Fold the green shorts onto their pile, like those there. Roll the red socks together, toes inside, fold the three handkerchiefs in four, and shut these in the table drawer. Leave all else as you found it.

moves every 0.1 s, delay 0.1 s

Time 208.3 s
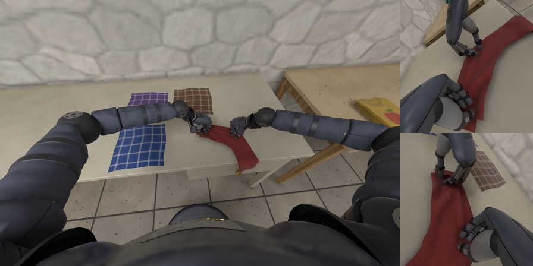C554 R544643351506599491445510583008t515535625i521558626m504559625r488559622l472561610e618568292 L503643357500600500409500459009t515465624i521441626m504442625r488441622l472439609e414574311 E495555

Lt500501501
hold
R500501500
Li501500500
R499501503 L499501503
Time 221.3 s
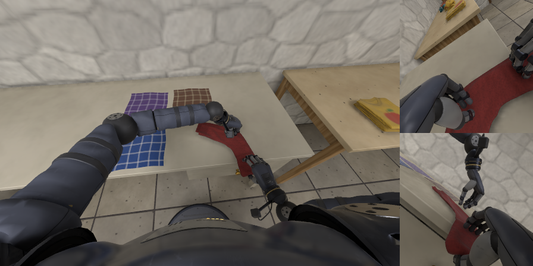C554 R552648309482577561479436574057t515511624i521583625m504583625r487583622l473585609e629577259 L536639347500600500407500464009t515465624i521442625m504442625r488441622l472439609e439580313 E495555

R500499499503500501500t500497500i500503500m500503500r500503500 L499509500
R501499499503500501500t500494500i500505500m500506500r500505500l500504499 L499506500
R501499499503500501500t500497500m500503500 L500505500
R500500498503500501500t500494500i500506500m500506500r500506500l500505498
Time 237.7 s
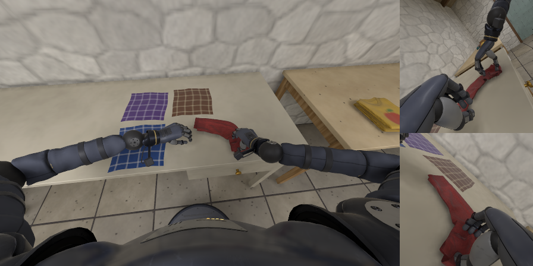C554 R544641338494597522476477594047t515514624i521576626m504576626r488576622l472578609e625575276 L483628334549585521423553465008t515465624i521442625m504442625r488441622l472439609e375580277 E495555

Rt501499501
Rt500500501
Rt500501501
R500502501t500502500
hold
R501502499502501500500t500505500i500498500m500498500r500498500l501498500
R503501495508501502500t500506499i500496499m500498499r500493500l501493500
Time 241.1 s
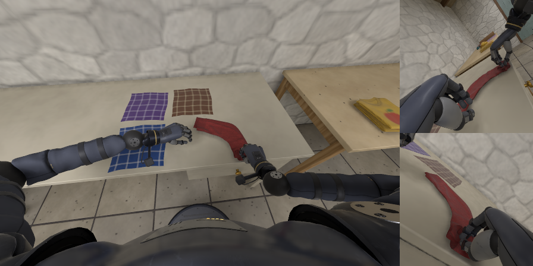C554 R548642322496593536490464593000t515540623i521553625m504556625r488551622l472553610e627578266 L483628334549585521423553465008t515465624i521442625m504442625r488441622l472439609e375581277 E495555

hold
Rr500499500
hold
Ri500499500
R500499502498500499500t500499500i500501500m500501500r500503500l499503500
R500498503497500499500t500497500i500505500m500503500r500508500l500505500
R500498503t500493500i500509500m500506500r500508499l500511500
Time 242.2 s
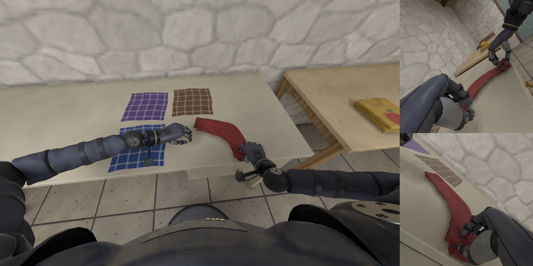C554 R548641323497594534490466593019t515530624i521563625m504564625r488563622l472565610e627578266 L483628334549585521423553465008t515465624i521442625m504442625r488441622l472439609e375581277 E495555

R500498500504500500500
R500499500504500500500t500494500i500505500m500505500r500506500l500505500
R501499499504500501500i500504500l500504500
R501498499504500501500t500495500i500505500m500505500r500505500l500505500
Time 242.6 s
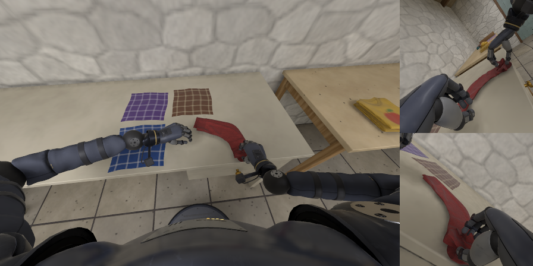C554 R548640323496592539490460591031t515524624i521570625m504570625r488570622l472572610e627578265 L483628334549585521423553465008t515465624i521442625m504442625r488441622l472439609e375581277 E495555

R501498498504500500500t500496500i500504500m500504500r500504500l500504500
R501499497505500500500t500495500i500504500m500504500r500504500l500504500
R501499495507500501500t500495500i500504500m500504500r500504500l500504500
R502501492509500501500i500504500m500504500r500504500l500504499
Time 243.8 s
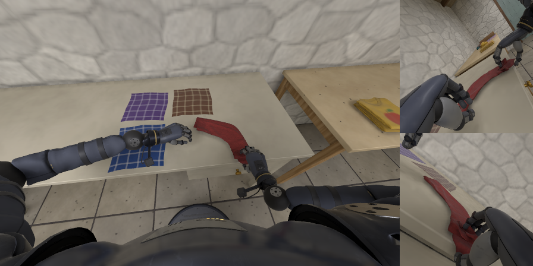C554 R549646318496589545491455589045t515518624i521578625m504578625r487575622l473577609e627580263 L483628334549585521423553465008t515465624i521442625m504442625r488441622l472439609e375581277 E495555

Rt500499500i500498500m500499500r500502500l500502500
hold
hold
Ri500497500
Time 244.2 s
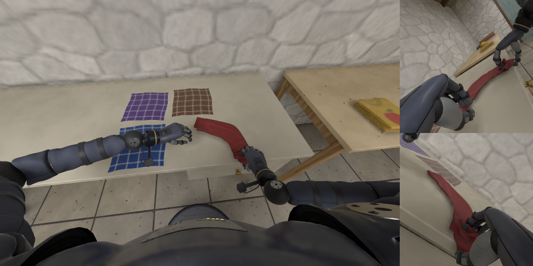C554 R549646318496592540490460591045t515518624i521578626m504577625r487576622l472579609e627580263 L483628334549585521423553465008t515465624i521442625m504442625r488441622l472439609e375580277 E495555

hold
R500501499500500500500t500497500i500499500m500502500r500503500l500503500e500499503
R501503497502500500500
R501504496505500500500t500496500i500502499m499505500r500504500l500504500
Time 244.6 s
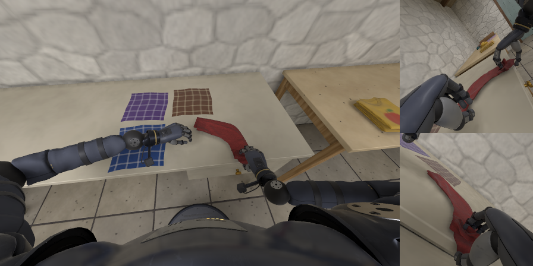C554 R549646318496591541490458590048t515515624i521579626m504579625r487579622l472581609e627580263 L483628334549585521423553465008t515465624i521442625m504442625r488441622l472439609e375580277 E495555

R501506494508500501500t500497500i500502499m500503500r500503500
R501506494511500502500t500497500i500502500m500503500r500503500l500503500
R502507496513500502500i500501500
R501507497514500501500
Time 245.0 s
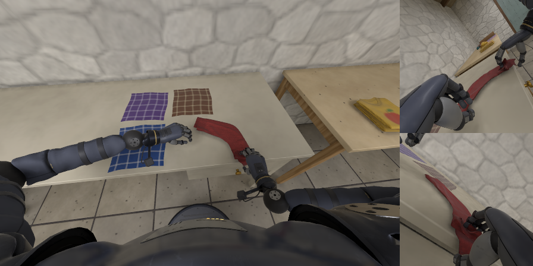C554 R550648317494583555491445583056t515512624i521584625m504583625r487582622l472585609e626584261 L483628334549585521423553465008t515465624i521442625m504442625r488441622l472439609e375580277 E495555

R501507497515500501500t500499500
R501506497515500502500t500502500r500497500l500496500
R500504497513500502500t501507500i500496501m500498500r500495500l500495500
R500503498511500502500t500504500i500494500m500495500r500497500l500497500
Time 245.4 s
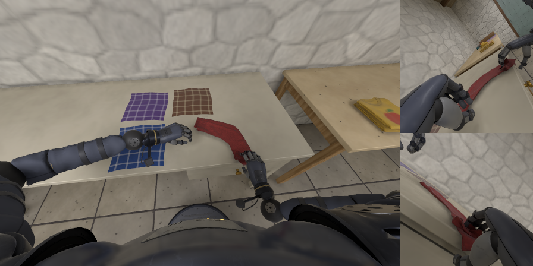C554 R550649316493570571492429570055t515514624i521584625m504583625r487580622l472581609e623590259 L483628334549585521423553465008t515465624i521442625m504442625r488441622l472439609e375580277 E495555

R501502499509500501500
R500501500507500501500t500502500i500495500m500495500r500497500l500498500
R500501500506500501500i500495500m500495500
R500500500504500501500t500505500i500497500m500499500r500496500l500496500
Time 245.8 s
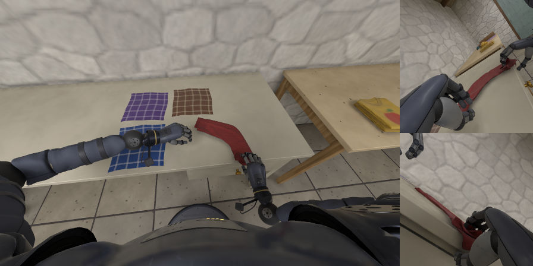C554 R550649316492561579494421561046t515517624i521579625m504578625r487577622l472579609e621593259 L483628334549585521423553465008t515465624i521442625m504442625r488441622l472439609e375580277 E495555

R500500500502500500500t500499500i500499500m500499500r500499500l500499500
Rt500504500i500497500m500498500r500496500l500496500
Rt500499500i500499500m500499500r500501500l500501500
Rt500504500i500497500m500498500r500498500l500498500
Rt500501500i500498500m500497500r500499500l500499500
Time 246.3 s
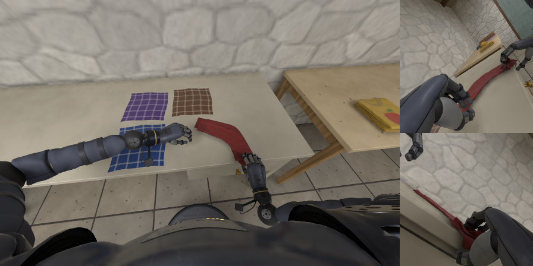C554 R550649316492559580494420559044t515519624i521579625m504578626r487575622l472577609e621594258 L483628334549585521423553465008t515465624i521442625m504442625r488441622l472439609e375580277 E495555

R501500499503500500500i500495500m500495500r500499500
R501500498507500501500t500504499i500497499m500498499r500498500l500498500
R501501497508500501500t501514498i499493499m500496499e495507502
R501500496507500501500t501517497i499492499m500496499r500497500l500498500
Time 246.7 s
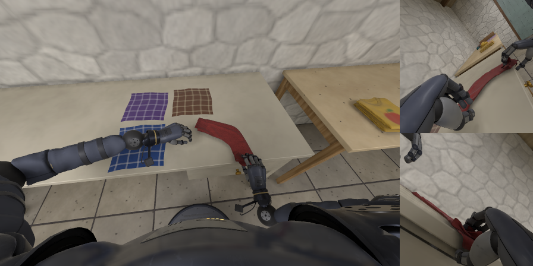C554 R550649316491553584494415553037t515524624i521575625m504575625r487572622l472574609e620596259 L483628334549585521423553465008t515465624i521442625m504442625r488441622l472439609e375580277 E495555

R501499498505500501500t500508499i500495500m500497500l500498500
R500498499t500503500i500497500m500497500r500497500l500497500
R500496499t500505499i500496500r500497500l501497500
R500496498498500499500t500507498i500496499m500497499r500497500l501497500
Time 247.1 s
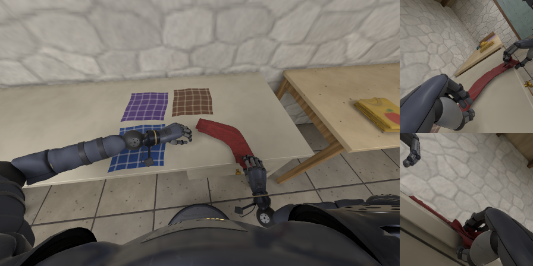C554 R550648315491549587495413549028t516528624i521571625m504571625r487569622l472571609e619596258 L483628334549585521423553465008t515465624i521442625m504442625r488441622l472439609e375580277 E495555

R500496499495500499500t500507498i500495499m500497499r500497500l500497500
R500496500493500499500
R501495500490500499500t500503500m500498500
R501493500487500499500t500503500i500497500m500498500r500499500l500499500
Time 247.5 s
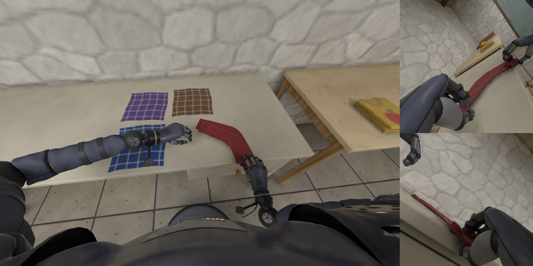C554 R551647314491558581494419558018t516535622i521567624m504569624r487566622l472568609e622592258 L483628334549585521423553465008t515465624i521442625m504442625r488441622l472439609e375580277 E495555

R500494499489500499500t500504499i500497500m500497500r500499500l500499500
R499497499t499493502i500503501m500501501r500499500
R500499499t499496503i500498501m500497501r500495500l500495500
Rm500496500r500495500
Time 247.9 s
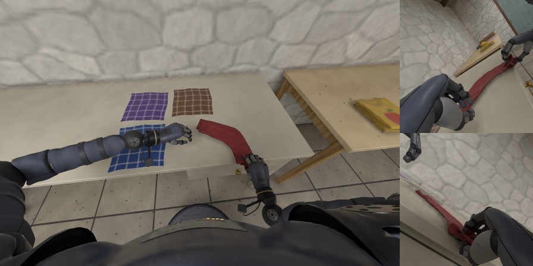C554 R551645314492566575493425566020t515532624i521567625m504567625r487564622l472566609e624589258 L483628334549585521423553465008t515465624i521442625m504442625r488441622l472439609e375580277 E495555

Rt500502501i500495500m500495500r500495500l500495500
R500500500t500505500i500494500m500495500r500495500l500495500
Rt500506500i500494500m500495500r500495500l501495500
Rt500506500i500494500m500495500r500494500l501494500
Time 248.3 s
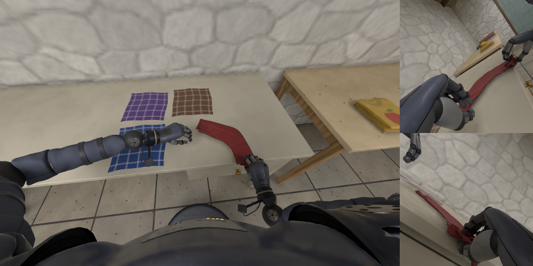C554 R551645314492566575493425565011t515535625i521561626m504561626r487557622l472559609e624589258 L483628334549585521423553465008t515465624i521442625m504442625r488441622l472439609e375580277 E495555

Rt500506499i500493499m500494499r500494500l500495500
Rt500508499i500492499m500494499r500494500l500495500
Rt500506499i500496499m500493499r500494499l500495500
Rt500504499m500493499r500494499l500495500
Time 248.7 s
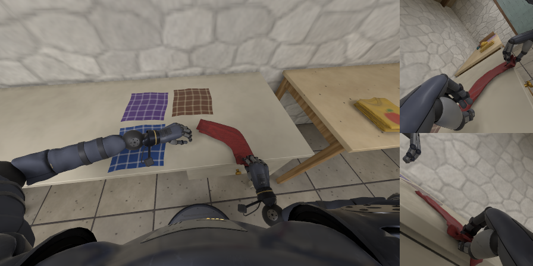C554 R551645314492566575493424565008t515536626i522559627m504558627r487552623l472553609e624589258 L483628334549585521423553465008t515465624i521442625m504442625r488441622l472439609e375580277 E495555

Rt501513496i499490497m501496498r500498499l500499500
hold
Rr501499499
Rm500496498
hold
R500498501494499499500
R501493502487499498500
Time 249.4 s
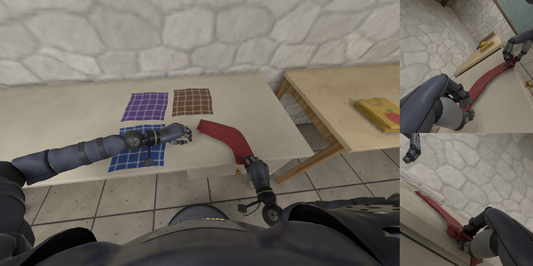C554 R551645314492566574493425566006t515537626i521559627m504559626r487551622l472551609e625587258 L483628334549585521423553465008t515465624i521442625m504442625r488441622l472439609e375580277 E495555

R501490502483499498500
R500489503482498498500t501513496
R499489503482498497500t501514496i499491497m500495498
R499489503482498497500t501515495i499490497
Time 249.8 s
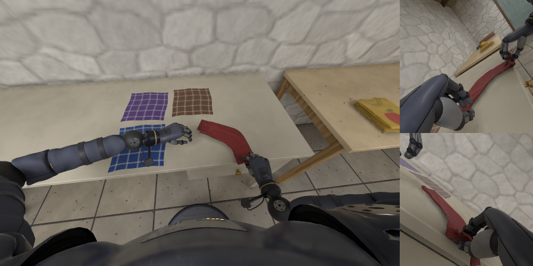C554 R551641314493583555489444582005t515538625i521558627m504558626r487550622l472552609e629577259 L483628334549585521423553465008t515465624i521442625m504442625r488441622l472439609e375580277 E495555

R499489504482498498500t501516495
R500490505483498498500t502517494i499489496
R500494504488498498500t502518494i499488496m501494498
R500498501494499499500t502520493
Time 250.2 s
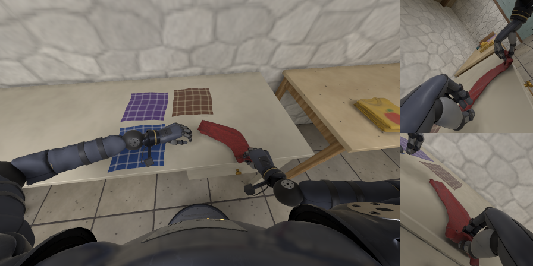C554 R551637315495594533485467593005t515538625i521557627m504558626r488550622l472552609e631570261 L483628334549585521423553465008t515465624i521442625m504442625r488441622l472439609e375580277 E495555

R500500500t502521492i499488495
Rt502522492i499487495m500494497
Rt502523491i499486495m500493497
Rt502524491
Rt503525490i500485494
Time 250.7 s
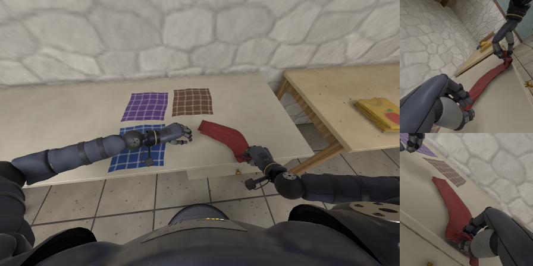C554 R551637315495595530484470594004t515538625i520557627m504557626r488550622l472552609e631569261 L483628334549585521423553465008t515465624i521442625m504442625r488441622l472439609e375580277 E495555

Rt503526489i500484494
Rt503527489m500492497 L500501500
R500501500t503528488i498484494e498497503 Le502499498
Rt503529487i497483493e497494504 Le503498496
Rt503530487m501491496e497493503 Le505498494
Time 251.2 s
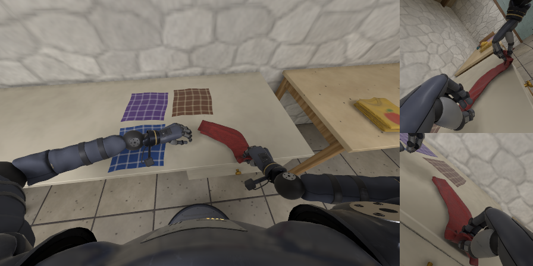C554 R551639315495595530484470594004t515539625i523557627m503557626r488550622l472552609e630570262 L483630334549585521423553465008t515465624i521442625m504442625r488441622l472439609e376582276 E495555

Rt503531486i498482492e496493502 Le505499493
R500500499t504532485i499481492e496492501 Le506499492
Rt504533485i498480492e496493501 Le506499492
Rt504534484m501490496e497493501 L500500500e506499493
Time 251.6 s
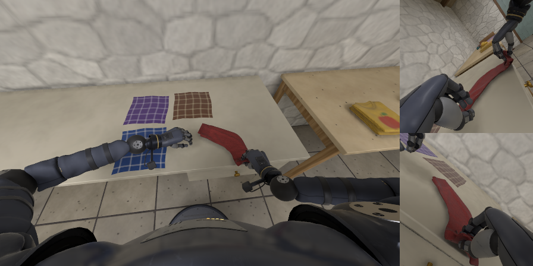C554 R551647315495595530484470594003t515539625i523557626m503557626r488550622l472552609e629574263 L483638334549585521423553465008t515465624i521442625m504442625r488441622l472439609e378589273 E495555

Rt504535483i497479491m501490495e497494501 Le505499494
R500499500t505536482r500499500l500499500 L500499500
Rt504537481i497478490m501489495e499498501 Le501498498
hold
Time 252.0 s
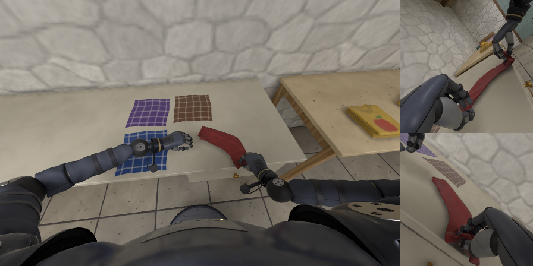C554 R551652315495595530484470594000t515543624i529554626m503558626r488549622l472551609e628577263 L484643334549585521423553465008t515465624i521442625m504442625r488441622l472439609e380593271 E495555

Rt505534481
Ri494480491
hold
hold
R500498502496500499500
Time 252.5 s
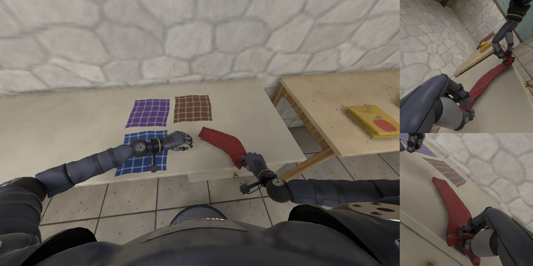C554 R550652315495595530484470594000t513544624i524555626m503558626r488549622l472551609e628577263 L483643334549585521423553465008t515465624i521442625m504442625r488441622l472439609e380594271 E495555

R499495504490499498500
R499493506485498497500
R499494507484498497500
R498495507484498497500
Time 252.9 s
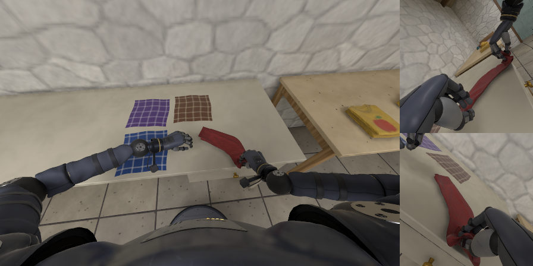C554 R550650317498599514482486597000t513544624i524555626m503558626r488549622l472551609e628574267 L483643334549585521423553465008t515465624i521442625m504442625r488441622l472439609e380594271 E495555

R498496507484498497500
R498497507484498496500
R498499507483498496500
R498499508483499496500
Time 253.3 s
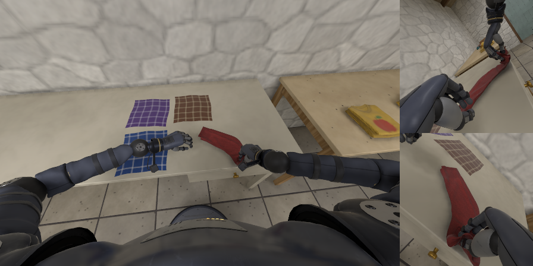C554 R550649319503599490479510597000t513544624i524555626m503558626r488549622l472551609e626574274 L483643334549585521423553465008t515465624i521442625m504442625r488441622l472439609e380594271 E495555

R498500509484499496500
R498501509484499496500
R498502509484498496500e488501523
R497502509484498496500
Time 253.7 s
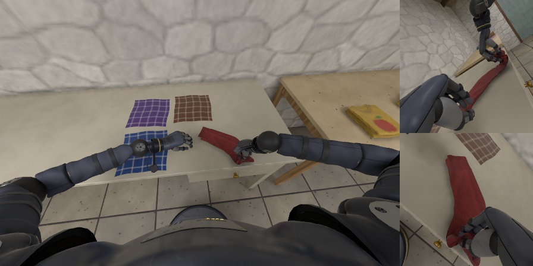C554 R549649322509594467478535591000t513544624i524555626m503558626r488549622l472551609e621575283 L483643334549585521423553465008t515465624i521442625m504442625r488441622l472439609e380594271 E495555

R497503509484499496500
R497504510484499496500
R498505510484498496500
R498507509485498496500
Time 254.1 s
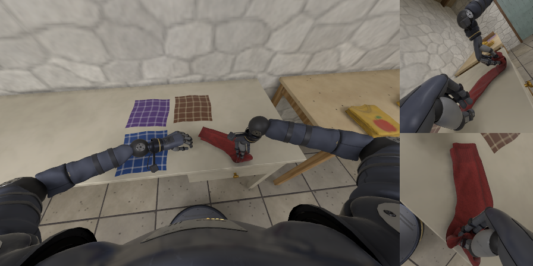C554 R548650325515582445479557579000t513544624i524555626m503558626r488549622l472551609e613578293 L483643334549585521423553465008t515465624i521442625m504442625r488441622l472439609e380594271 E495555

R498509509485499495500
R498508507489499496500
hold
hold
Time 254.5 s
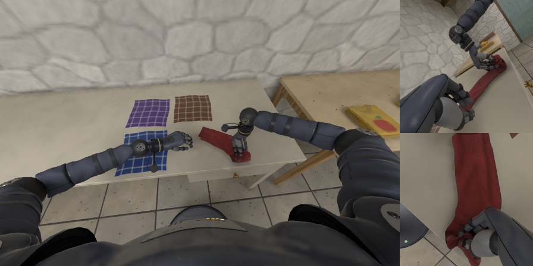C554 R548653328520570431481572567000t512544624i524555626m503558626r488549622l472551609e606581299 L484643334549585521423553465008t515465624i521442625m504442625r488441622l472439609e380594271 E495555

R501499499500500500500
hold
hold
R498500505
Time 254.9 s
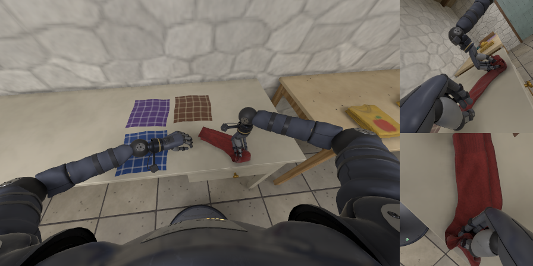C554 R548653328520570431481572567000t512544624i524555626m503558626r488549622l472551609e606581300 L483643334549585521423553465008t515465624i521442625m504442625r488441622l472439609e380594271 E495555

R497500508
R497500509
R498500509
R498500510
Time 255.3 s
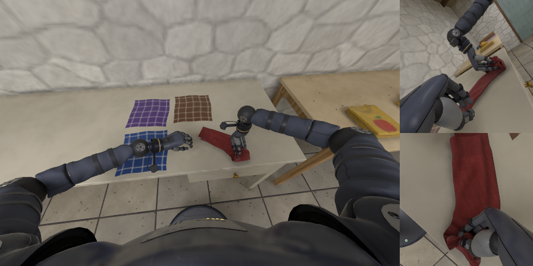C554 R547653331520570431481572567000t512544624i524555626m503558626r488549622l472551609e604581301 L483643334549585521423553465008t515465624i521442625m504442625r488441622l472439609e380594271 E495555

R498500509
R498500505
hold
hold
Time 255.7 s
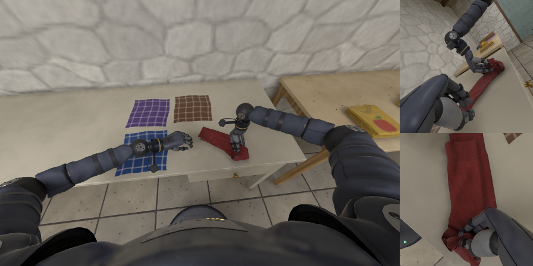C554 R546653334520570431481572567000t512544624i524555626m503558626r488549622l472551609e602581303 L484643334549585521423553465008t515465624i521442625m504442625r488441622l472439609e380594271 E495555

R501499500507500502500
R501498500514500504500t507533482
R500498499517500505500t506525488i496485493m502490496r500502500l500502500
R500499498517500506500t504507496i497494497m502495498r500506500l500505500
